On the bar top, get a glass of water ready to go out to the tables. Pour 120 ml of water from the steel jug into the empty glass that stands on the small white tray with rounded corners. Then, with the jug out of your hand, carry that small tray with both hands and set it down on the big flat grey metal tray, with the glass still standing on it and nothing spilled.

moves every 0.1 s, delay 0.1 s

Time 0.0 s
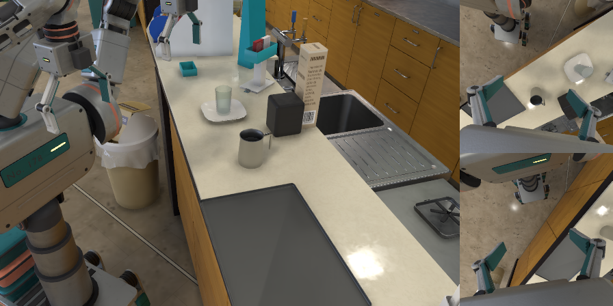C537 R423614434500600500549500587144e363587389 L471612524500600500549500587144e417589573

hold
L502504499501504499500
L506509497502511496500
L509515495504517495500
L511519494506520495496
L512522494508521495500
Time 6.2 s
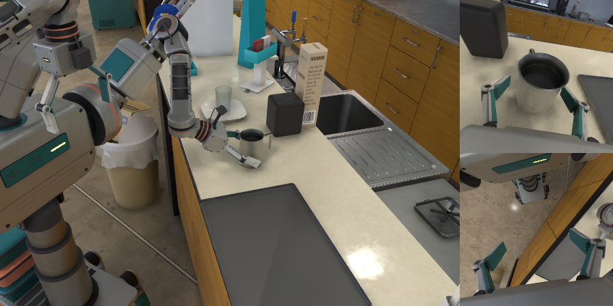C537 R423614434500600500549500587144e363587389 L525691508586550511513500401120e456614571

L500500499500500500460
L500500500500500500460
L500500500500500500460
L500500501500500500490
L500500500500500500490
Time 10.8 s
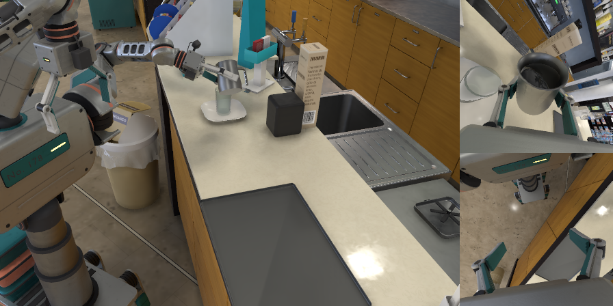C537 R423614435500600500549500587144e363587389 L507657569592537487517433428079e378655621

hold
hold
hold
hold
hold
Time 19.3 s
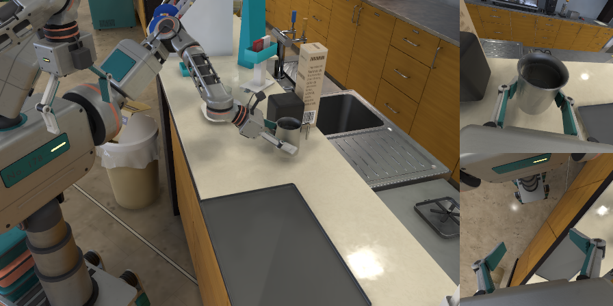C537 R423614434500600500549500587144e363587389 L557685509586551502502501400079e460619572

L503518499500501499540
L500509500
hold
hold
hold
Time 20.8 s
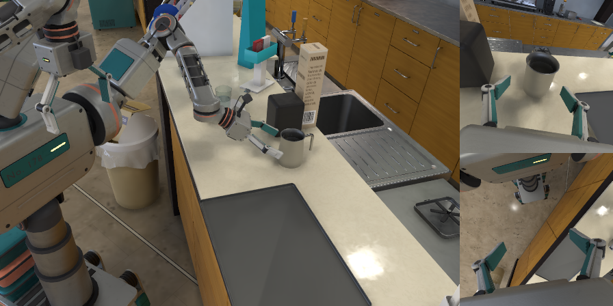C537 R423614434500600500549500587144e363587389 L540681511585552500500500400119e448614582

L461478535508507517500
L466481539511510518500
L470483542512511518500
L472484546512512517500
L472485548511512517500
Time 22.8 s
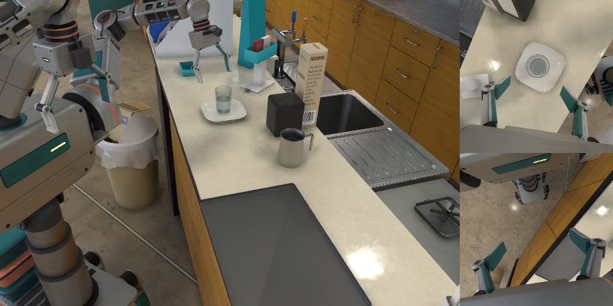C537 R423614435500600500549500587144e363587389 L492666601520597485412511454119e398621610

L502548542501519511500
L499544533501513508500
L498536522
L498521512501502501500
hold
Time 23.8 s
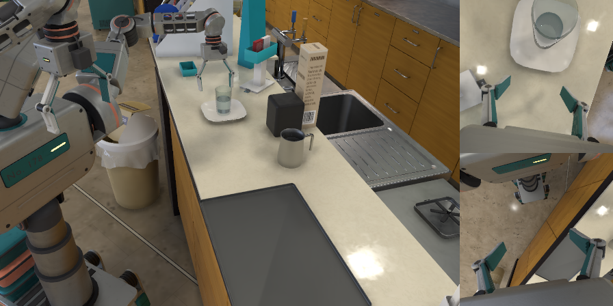C537 R423614435500600500549500587144e363587389 L492686617504598483404500474119e406626612

L503524491
L504526489
L505522485
L505514483
L505506484
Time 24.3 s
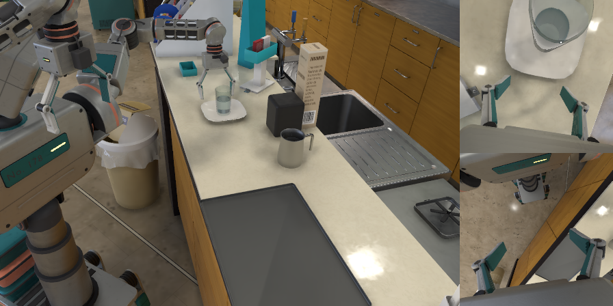C537 R423614435500600500549500587144e363587389 L494695612504599483404500474119e407630614

L505502484500501500500
L506500482500502500500
L508500477500504500500
L510500469500505500500
L512500462500506500500
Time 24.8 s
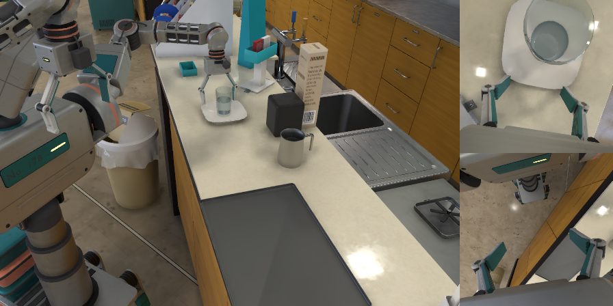C537 R423614435500600500549500587144e363587389 L496696604504599484403500477120e410630614

L512500455499507500500e517508500
L513500452499508499500
L512500450499508499500
L511500449500508500500
L509500449500508500500
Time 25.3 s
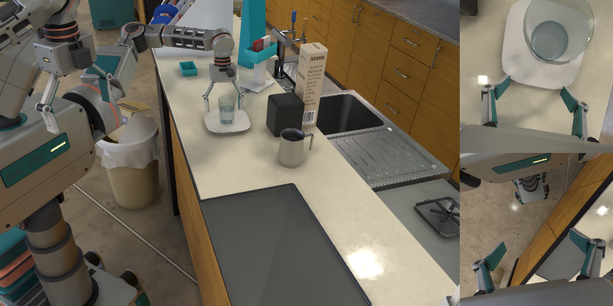C537 R423614435500600500549500587144e363587389 L502696584502599483401500487120e419633613

L508500449499508500500
L507500449499508500500
L506500449499508500500
L504500451499508500500
L503500455499507499500e526515493
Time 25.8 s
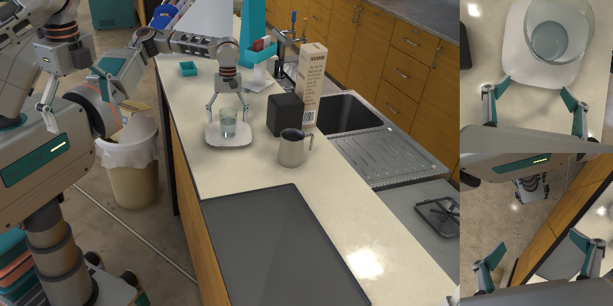C537 R423614435500600500549500587144e363587389 L505696561500599484400499499120e431637610

L502500462499506499500
L501500470499505499500
L501500479
L500500485499502500500
hold
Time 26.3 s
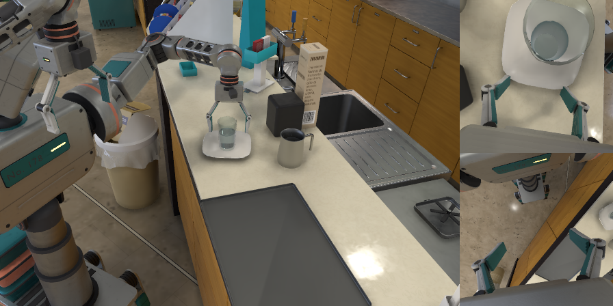C537 R423614435500600500549500587144e363587389 L505696547499599483400500507120e438640607

hold
hold
hold
R503503502501500499500 L500490504
R508507505502500498500 L499481508
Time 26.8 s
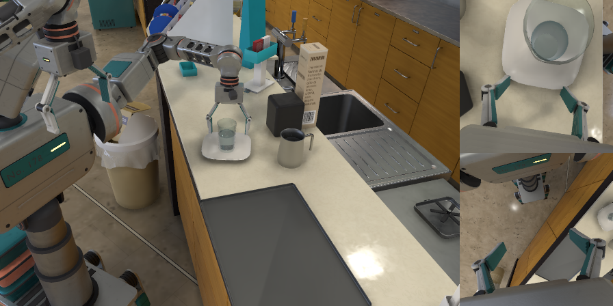C537 R423614435500600500549500587144e363587389 L505696546499598483400500508120e438640607

R514513509503499496500 L499477512496496502500
R520517512504499495490 L498480512492491504500
R525520515504498493500 L500484512490487507500
R529522516504498492474 L500487511490484509491
R530523515504498491500 L500489509490484511500
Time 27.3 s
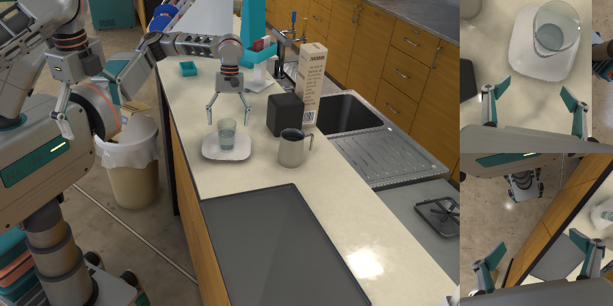C537 R431621439507600505548492588129e370592385 L505687551496596474400495497119e435639608

R530524514504498490483 L499490508489483512481
R529525515504498489500 L499491507488484512500
R527527517505498488482 L499492507488484512489
R525528517506499488500 L498493506488485511500
R523529517507499488484 L497494504487486511488
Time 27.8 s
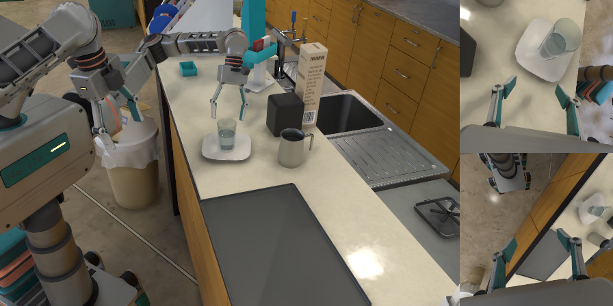C537 R444632446522597511543480588088e378600379 L505683554488589455406475475090e434643610

R521530517508500488500 L497496503487486511500
R519531519509500489485 L498498503486485511487
R517532520510500489500 L497499502486485511500
R516532520511500490486 L496499501487485510486
R515532520511499490500 L495500500487484510500
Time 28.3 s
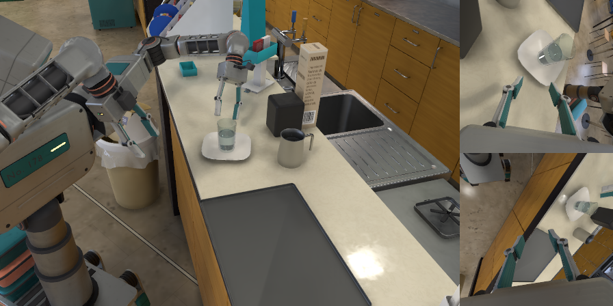C537 R453646454538590522538463585057e385611370 L503682555487575435420454462063e429646613

R515532521511499491487 L495500500488484510487
R514531521512499491500 L495500501488483510500
R514531522513499492486 L494500501489483510488
R514530522513498493500 L492499501489483510500
R514530522513498494488 L491499502490482510488
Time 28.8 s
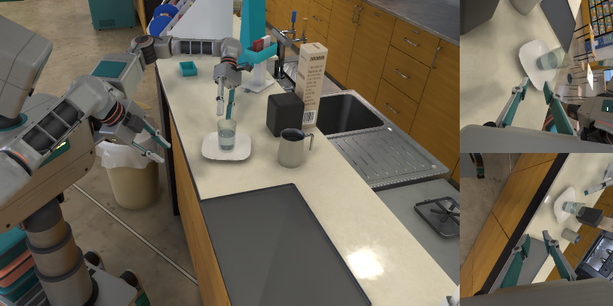C537 R459660463549579537531444577024e392626363 L501682556495560420439435454031e419645616

R515530523513498494500 L490499503490482510500
R516529525513498494500 L489499503491481510493
R517527526514498495500e517547498 L487499502492481510500
R517526526514498496500 L485500501493480510500
R517524528514498498500 L484502500493480509500
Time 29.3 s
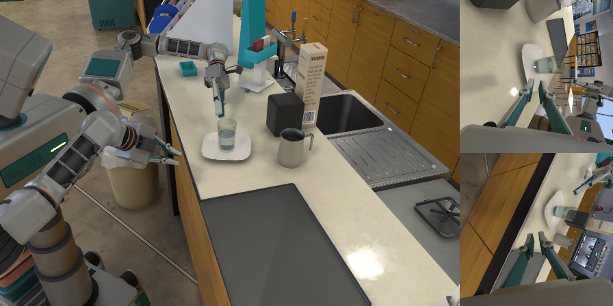C537 R467672474554565553524428565013e400645362 L496681556511549414464421450014e404641618

R517521530513499499500 L484503500494480509500
R517518532513501500500 L483505499495480509500
R517516534513502501500 L484506498495480510500
R516515534513504502500 L484508495495480511500
R515514534513505503500 L486509494495481511500
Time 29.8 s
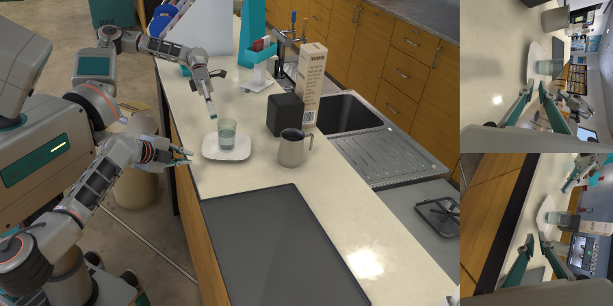C537 R474681488554553565524416549013e407661370 L489683556531545416492413451014e385635617

R513515531511504503500 L487511493495482512500
R511517526509503502500 L489511493495483512500
R509516518 L492512492496485511500
R507514510 L495512492497489509500
R504508505 L498509495498493505500
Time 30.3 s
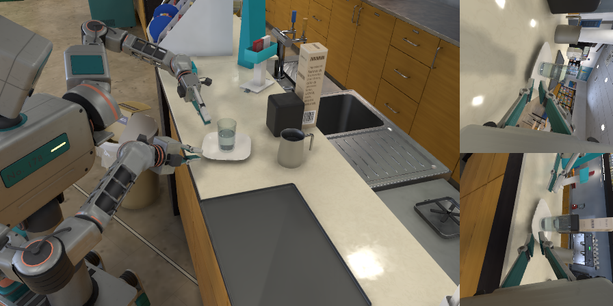C537 R479688499555546569529411536013e410671378 L484688553544546423519411458014e376630613

L499505498
hold
R500500500
hold
R501501501 L501500499
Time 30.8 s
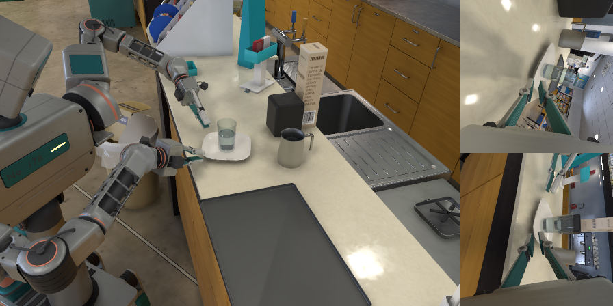C537 R480690500556546569529411536013e410672378 L484690552546546424524411461014e376629613

R503503504 L502503496
R505507507 L504507492
R508510511 L507511488
R511512514 L509512486
R511510515 L509510486
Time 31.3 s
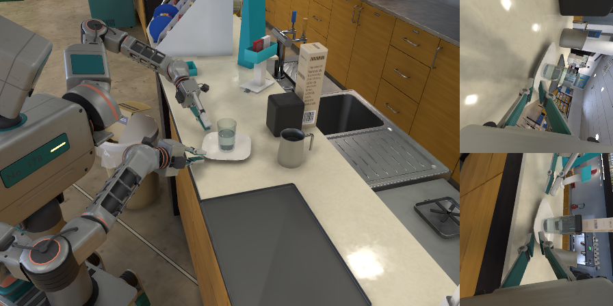C537 R482692503556546569529411536013e411674382 L485692549546546424524411460014e379631614

R510507514 L508507487
R507504510 L506504490
R505502506 L504502493
hold
R501500501 L501500498
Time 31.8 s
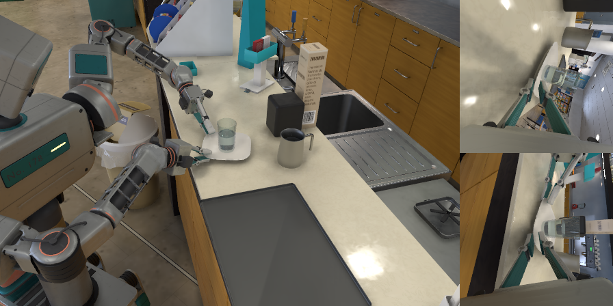C537 R486695507556546569529411536013e412675387 L488695544546546424524411460014e384631615

hold
R500500501500500500486 L500500500500500500486
hold
hold
hold
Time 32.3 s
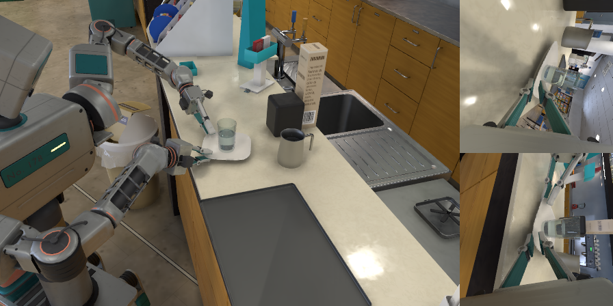C537 R486695508556546569529411536008e412675388 L488695544546546424524411460003e384631615

hold
hold
hold
hold
hold
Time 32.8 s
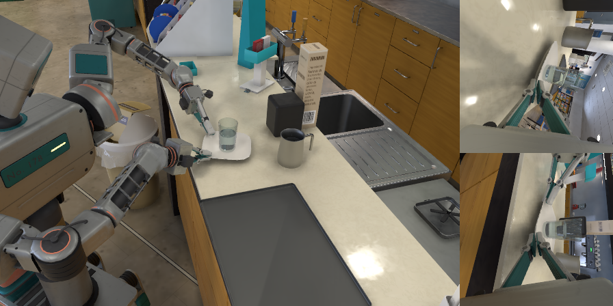C537 R486695508555547569528412537003e412674388 L488695544546546424523411460003e384631615

R500499499
hold
R501498499
hold
hold
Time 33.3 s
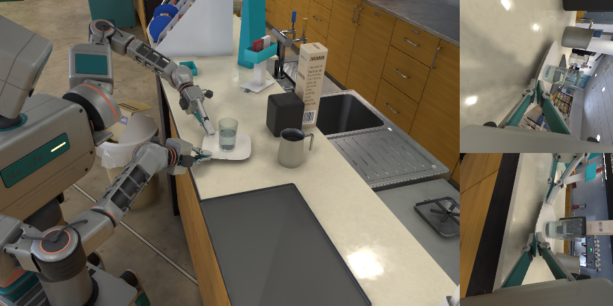C537 R486695508555547569528412537003e412674388 L488695544546546424523411460003e384631615

R500499499
hold
L500500500
R500498498 L500498499
R501496497501501499500 L501496498500500499500
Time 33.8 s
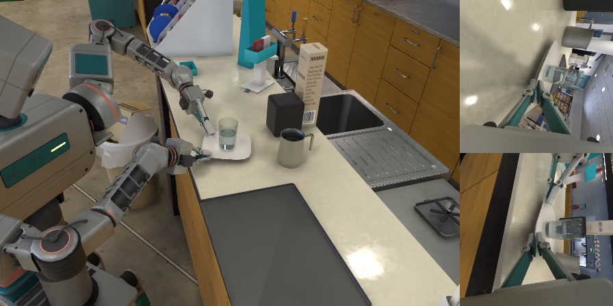C537 R486695508555547569528412537004e412674388 L488695544546546424523411460003e384631615

R502490494501501497500 L502490495499500497500
R503484490501501495500 L503485491499500495500
R505480481501501495500 L505481483499499495500
R508481472501501496500 L507482473499499496500
R511486461 L510486462
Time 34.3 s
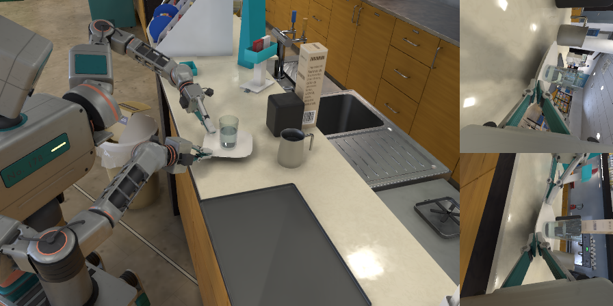C537 R487689504557544569524410537003e411671383 L490690539547544424520410460003e385630615

R513492453e490501467 L513492454500500498500
R514496449e487505464 L514496450
R515498447e486506465 L514498448
R516499446 L514499447
R516499445 L514500446
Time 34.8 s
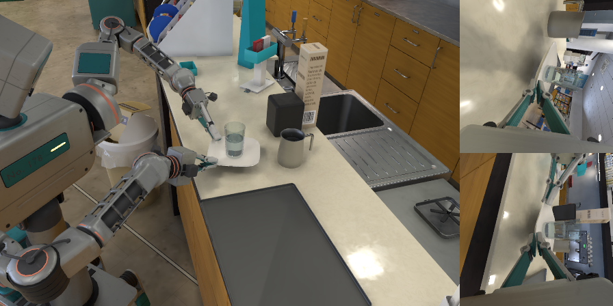C537 R493687483557543569524410537004e406672368 L496687519549544425519410460003e402627613

R516499445 L514500446
R516499445 L514499446
R517499446 L514499447
R517499445 L514499446
R517499445 L514499446
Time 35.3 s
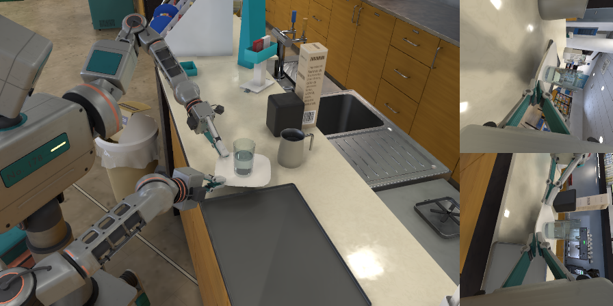C537 R499687459557543570524410537004e400674357 L502687495549544425519410460003e427622604

R516500445 L514499446
R516500446 L514499447
R516500446 L514499447
R516499445 L514499447
R516499445 L514499446
